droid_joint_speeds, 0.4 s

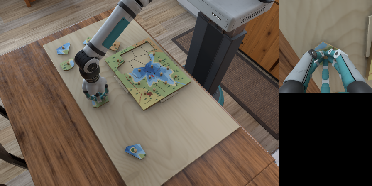R joints -6 72 51 0 57 -105, 769 72 36, 0 0 -100, -35 94 0, 8, tips 0 -12 147, 12 -4 147, 7 10 147, -7 9 147, -11 -4 148. Torso joints 844. Base. Camera 893 624 907, -28 -45 -85, -83 55 -1

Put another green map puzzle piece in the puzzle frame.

[0.00, -0.09, 0.07, 0.00, 0.02, 0.04, 1.00, 0.000, 0.003, -0.002, -0.005, 0.001, -0.001, -0.005, -0.006, -0.005, 0.006, -0.005, -0.003, 0.005, 0.003, -0.004, 0.000, 0.000, 0.000, 0.000]
